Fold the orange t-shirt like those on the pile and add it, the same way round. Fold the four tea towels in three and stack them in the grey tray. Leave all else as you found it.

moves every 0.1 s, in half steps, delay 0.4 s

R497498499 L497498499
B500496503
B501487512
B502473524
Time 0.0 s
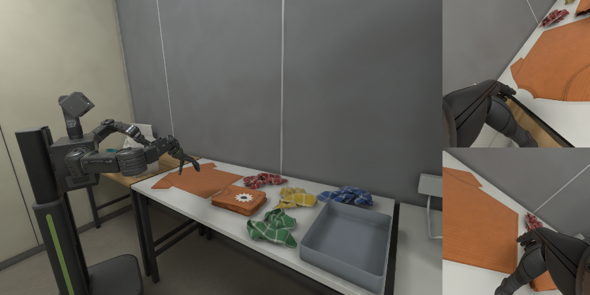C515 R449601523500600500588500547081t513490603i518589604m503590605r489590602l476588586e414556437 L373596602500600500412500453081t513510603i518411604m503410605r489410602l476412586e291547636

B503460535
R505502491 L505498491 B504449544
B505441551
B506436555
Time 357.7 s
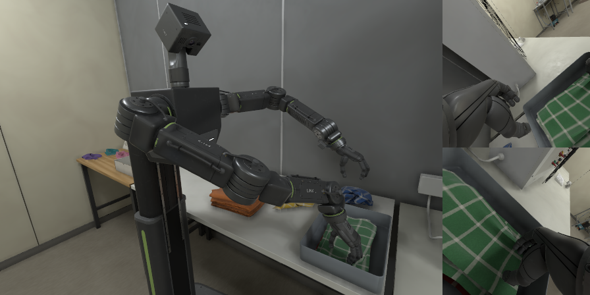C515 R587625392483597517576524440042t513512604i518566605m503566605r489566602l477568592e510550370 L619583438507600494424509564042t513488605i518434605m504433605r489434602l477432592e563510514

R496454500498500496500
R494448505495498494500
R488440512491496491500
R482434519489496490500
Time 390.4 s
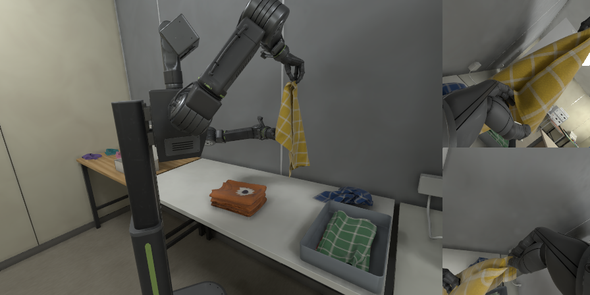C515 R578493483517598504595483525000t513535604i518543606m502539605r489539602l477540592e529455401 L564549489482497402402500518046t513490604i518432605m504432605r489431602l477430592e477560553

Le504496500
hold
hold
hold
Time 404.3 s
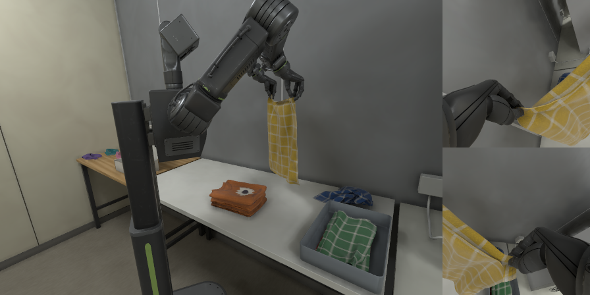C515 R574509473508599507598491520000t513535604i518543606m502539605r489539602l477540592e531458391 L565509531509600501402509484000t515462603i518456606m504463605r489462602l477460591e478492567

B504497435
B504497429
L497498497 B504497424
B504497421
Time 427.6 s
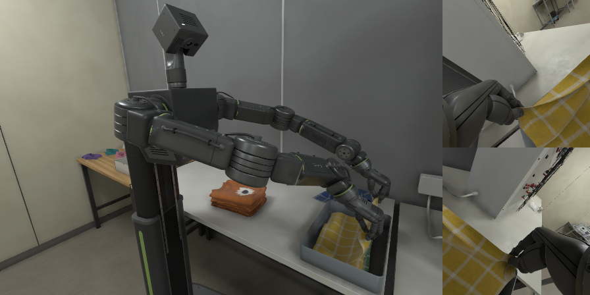C515 R598602379509600499578492438000t514535604i518545606m502538605r489539602l477540592e512535358 L637601424506600495424508565000t514462603i518456606m504463605r489462602l477460591e565531490

hold
hold
hold
hold
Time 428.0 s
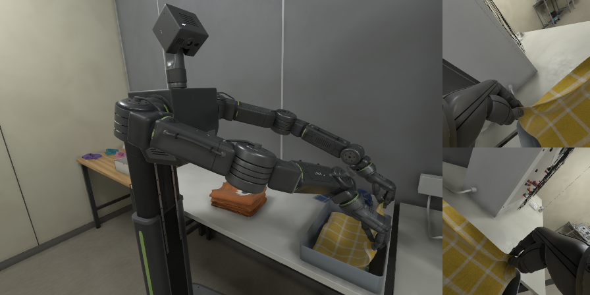C515 R600607377510600498578491438000t514535604i518545606m502538605r489539602l477540592e512539362 L639605422506600494424508565000t514462603i518456606m504463605r489462602l477460591e565535483

hold
hold
hold
L496494500
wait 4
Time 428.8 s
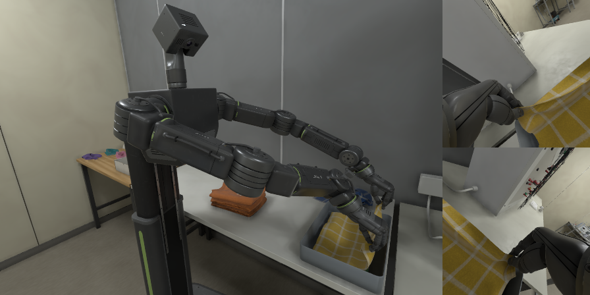C515 R600609378510599498578491438000t514535604i518545606m502538605r489539602l477540592e511542362 L638606423506600494424509565000t514462603i518456606m504463605r489462602l477460591e565535484

R486502508503500503500 L484502509503500501500
R475508518507500506500 L471508519504500505500e500490520
R461514530509500509500 L457516532509500509500e500488530
R451520537509500511500 L446522541510500513500e499488538
R443526545510500513500 L440530547513500514500
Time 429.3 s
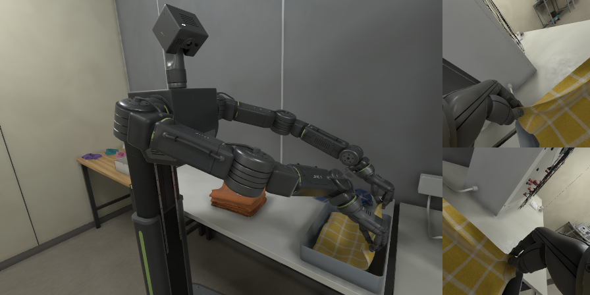C515 R599609378510600499578492438000t514535604i518545606m502538605r489539602l477540592e511542362 L638606423506600495424508564000t514462603i518456606m504463605r489462602l477460591e565535484

R441530548511500515500 L437534550513500514500
R439532549514500516500 L436540553513500514500
R441534548514500516500 L436542553513500514500
R442532546510500513500 L439542549510500513500
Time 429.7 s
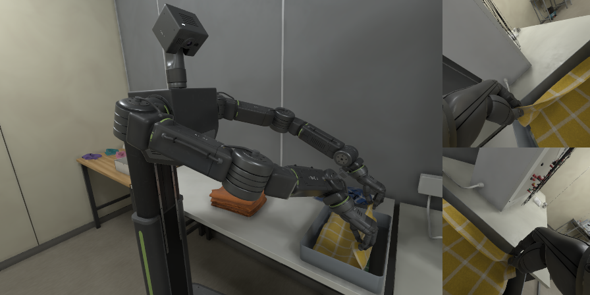C515 R593612384504600503578499438000t514536604i518545606m502538605r489539602l477540592e510543360 L631610429501600499424501565000t514462603i518456606m504463605r489462602l477460591e564533491

R445530544509500511500 L443538543509500511500
R452526539 L449532538506500508500
R458520534 L457526532
R468516525e497508503 L466520526e495500518
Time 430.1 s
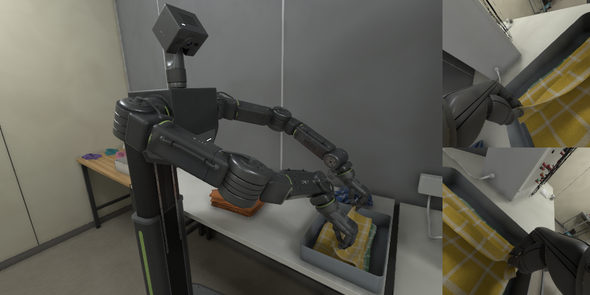C515 R583617392496599510578509438000t514536604i518545606m502538605r489539602l477540592e508547359 L621617437493600506424491564000t514462603i518456606m504463605r489462602l477460591e563533498

R475514518 L474516520
R488514508499500498500 L481510515499500498500
R496516500496500495500 L486508508496500495500
R502518495491500491500 L489504505493500490500
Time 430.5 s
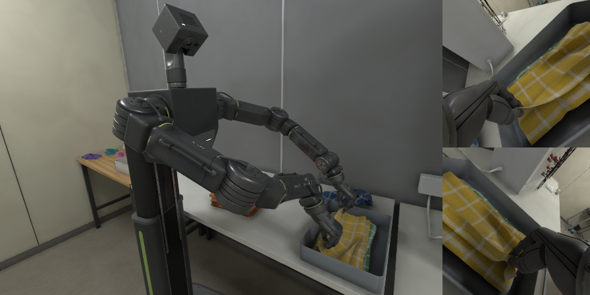C515 R576621398493599512578513438000t514536604i518545606m502538605r489539602l477540592e506550359 L614622443490599508424487564000t514462603i518456606m504463605r489462602l477460591e561534503

R504518494491500489500 L493502503491500489500
R504512494491500491500 L494500501
L496498500495502494500
hold
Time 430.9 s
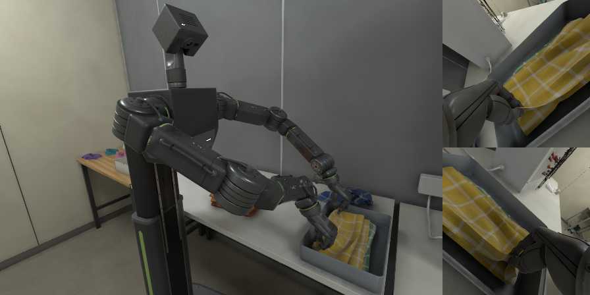C515 R575624399495599511578511438000t514536604i518545606m502538605r489539602l477540592e506551360 L612623445492599507424489564000t514462603i518456606m504463605r489462602l477460591e560534506

L497498499499500498500
hold
hold
hold
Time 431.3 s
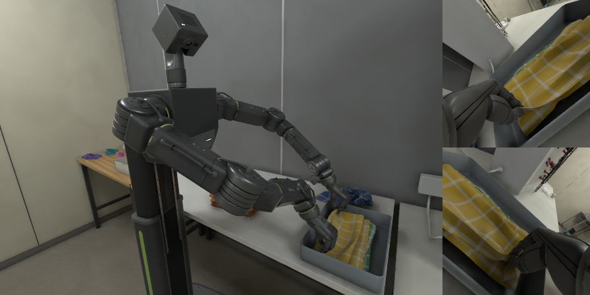C515 R576626398499600507578505438000t514536604i518545606m502538605r489539602l477540592e506552362 L612624445496600503424495565000t514462603i518456606m504463605r489462602l477460591e559535508

hold
hold
L497500499
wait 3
R496498500t502526486m502493496 L496498500
R495500502t501516492i498488495m501500499r499506502l498506501 L494498501t501486492i498511495m500499498r499493502l498494502
R493500503t499495499i499505499m500515501r498518502l497516502 L493498503t499507500i500492500m499483502r499485502l497484502
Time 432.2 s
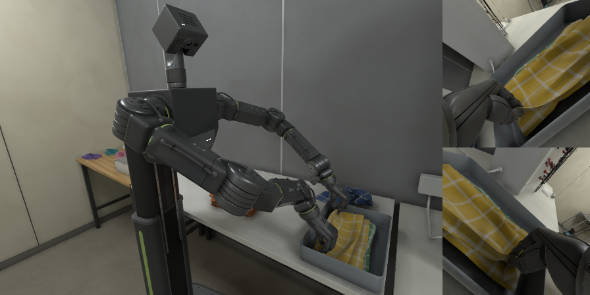C515 R576626398499600507578505438000t514536604i518545606m502538605r489539602l477540592e506552362 L612624445496600503424495565000t514462603i518456606m504463605r489462602l477460591e559535507

R491500504t498480501i499518499m499522501r500521501l500522500 L493498503t498523501i500483500m499476501r499476501l499479501
R491498504t498476501i500518498m500525500r501517499l501518499 L493498503t498527502i500481499m500477501r501479500l501480499
R491498504i500516499m501516499r502508499 L493498503t499521501m500485499r501489499
R491498504t500492500i500506500m501507500r501507499l501507499 L491500504t500508500i499494499m500493500r501495499l502494499
R493500503t500498500
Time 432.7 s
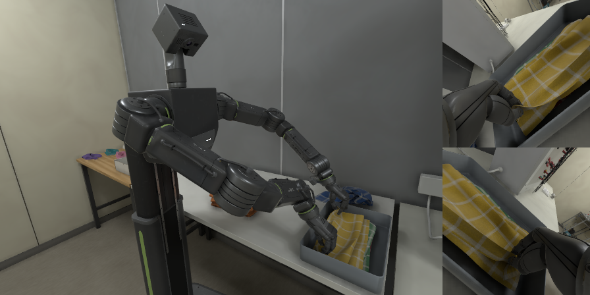C515 R576626398499600507578505438006t514531603i517550606m502550606r488553604l474554594e505552362 L611624445496600503424495565005t514467603i518449606m503450606r488448604l475446593e559535508

R493500503 L490500502
R493500503t500501500r500501500
R492498506 L491500504
R491496504 L491498504t500502501
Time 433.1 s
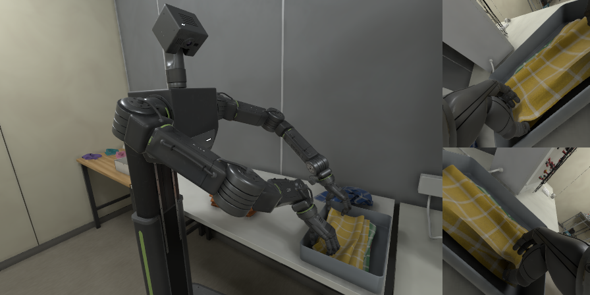C515 R575626399499600507578505438039t513513604i517565605m503565605r490564602l477566592e505553361 L611624446496600503424495565038t513486604i518435605m503435605r489436603l477434592e559535509

R492490506 L490492507
R489482505 L488484508t500503501
R488472508 L489474509t501504500
R486466508 L486468508
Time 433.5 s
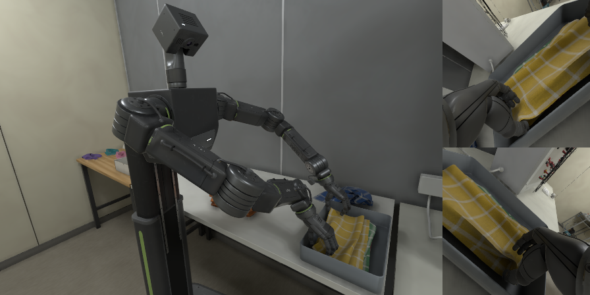C515 R574626400499600507578505438038t513514604i517565605m503565606r490565602l477567592e505553361 L610624446496600503424495565036t512484604i517435605m503435605r489435602l477434592e558535510

R488460508 L488462508
R488456508e507478486 L489460505t500503500
R490452507499500498500e514466487 L492454501499500498500
R492448506498500496500e520452487 L493450499497500497500t499500500
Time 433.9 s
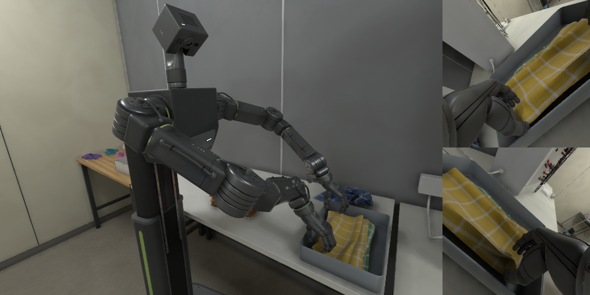C515 R573623401499600507578505438038t513514604i517565605m503565606r490565602l477567592e505552360 L609622447496600504424495565038t513485605i517435605m503435605r489435602l477434592e558534511

R494442505496500495500e524444489 L495444498496500495500t500499500
R496436506496500495500e525438491 L495438498496500495500t500498500
R497430508496500495500e526432495 L494432496496500495500
R499426507496500495500e525428498 L493428494496500495500
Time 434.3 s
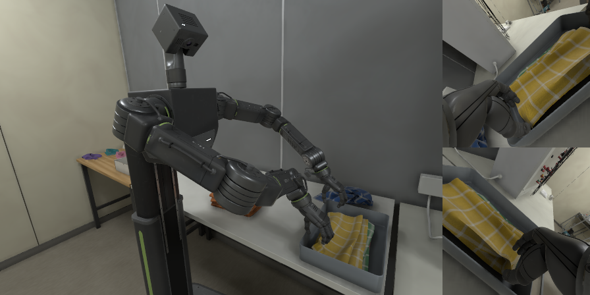C515 R571615402500600507578504438038t513514604i517565605m503565606r490565602l477567592e507547357 L608615448497600503424496565040t513488605i517435605m503435605r489435602l477434592e556530516

R500424509496500495500e524422500 L492426492495500494500
R500422509496500495500e524416505 L492424492495502494500
R500424509496500495500e525412511 L492426492496500495500
R499428507496500495500e518416512 L492428492496500495500e494474516
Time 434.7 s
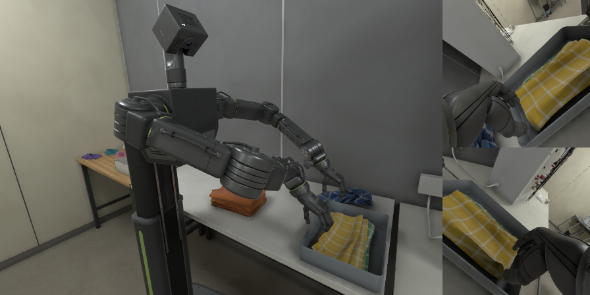C515 R571605404503600504578500438038t513514604i517565605m503565606r490565602l477567592e511537356 L607604448500600500424499565038t513486605i517435605m503435605r489435602l477434592e555527520

R499434507495500494500e515426513 L491436495496500495500
R499440507e510432513 L493442494495500494500
R498450505496500495500e508444514 L494450496495500494500
R497460503496500495500e507454515 L494460496496500495500e496490506
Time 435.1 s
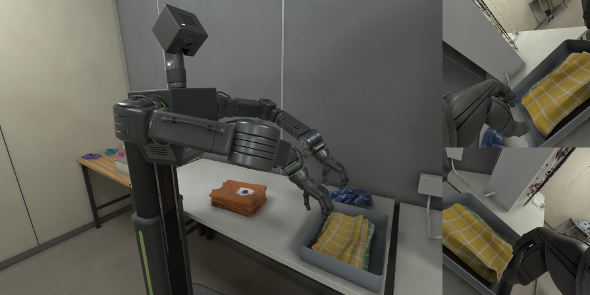C515 R572594405506600502578497438038t513514604i517565605m503565606r490565602l477567592e514527357 L607594447502600498424503565038t513486605i517435605m503435605r489435602l477434592e553523523

R498474501e505470511 L495474498e496498506
Le499498503
L497494499
hold
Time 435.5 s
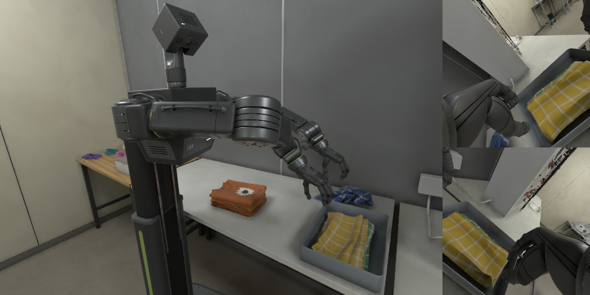C515 R572585406509600500578493438038t513514604i517565605m503565606r490565602l477567592e516515358 L606585446506600496424507564038t513486605i517435605m503435605r489435602l477434592e552520526

hold
hold
B500500502
B501499507
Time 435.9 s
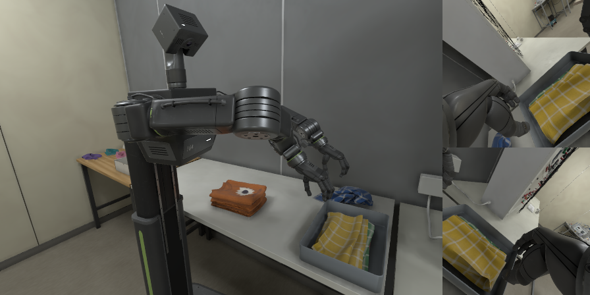C515 R572583406510599499578491438038t513514604i517565605m503565606r490565602l477567592e516511359 L606583446506600495424508564038t513486605i517435605m503435605r489435602l477434592e551519527

B501498514
B502498523
B502497531
B503496538
B504495544
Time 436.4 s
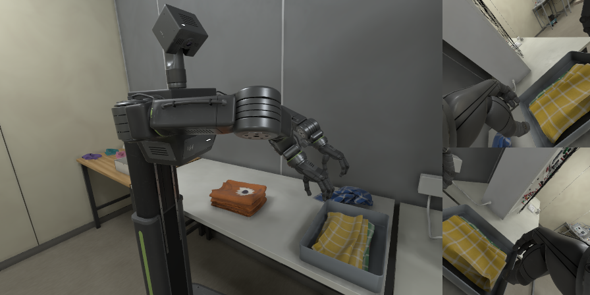C515 R572583407510599499579491439038t513514604i517565605m503565606r490565602l477567592e517511360 L606583447506600495423508564038t513486605i517435605m503435605r489435602l477434592e551519527

B505495551
B505494558
B506494564
B506493569
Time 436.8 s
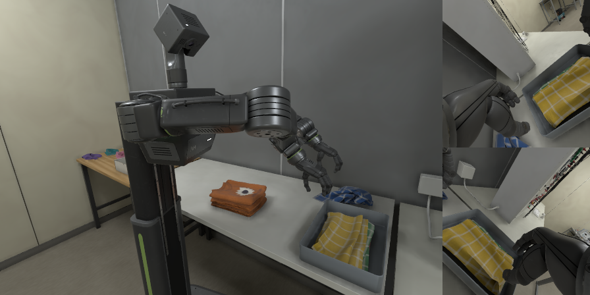C515 R575583416510600500583492446038t513514604i517565605m503565606r490565602l477567592e523511364 L605583458507600495418508557038t513486605i517435605m503435605r489435602l477434592e543519534

B506493573
R497498499 B507492577
B508492581
B508491583
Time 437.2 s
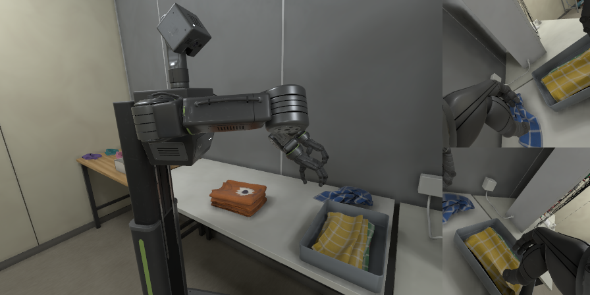C515 R579583433510600501591492460038t513514604i517565605m503565606r490565602l477567592e536511374 L601583480507600496410508543038t513486605i517435605m503435605r489435602l477434592e528519545

B507492585
B507492586
B508492587
B508491586
